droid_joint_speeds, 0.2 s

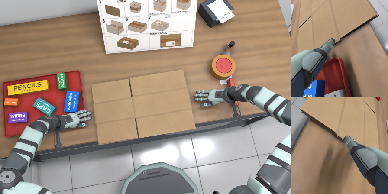R joints 111 53 28 96 18 -18 -108, 460 -304 29, -7 -16 -98, 44 88 -17, 25, tips 46 87 62, 23 121 81, 4 129 86, -15 122 82. L joints 105 55 36 89 25 -23 -116, 468 329 21, -8 17 -98, -40 90 19, 24, tips 47 -87 62, 22 -119 84, 3 -128 86, -15 -122 82. Torso joints 782. Base. Camera 231 59 1222, 25 -5 -97, -18 -98 1

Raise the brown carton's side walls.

[-0.26, -0.08, 0.02, -0.10, -0.19, 0.09, 0.00, 0.69, 0.000, 0.000, 0.000, 0.000, 0.000, 0.000, 0.000, 0.000, 0.000, 0.000, 0.000, 0.000, -0.22, -0.02, -0.01, -0.08, -0.18, 0.06, 0.01, 0.70, 0.000, 0.000, 0.000, 0.000, 0.000, 0.000, 0.000, 0.000, 0.000, 0.000, 0.000, 0.000, 0.001, 0.000, 0.000, 0.00]
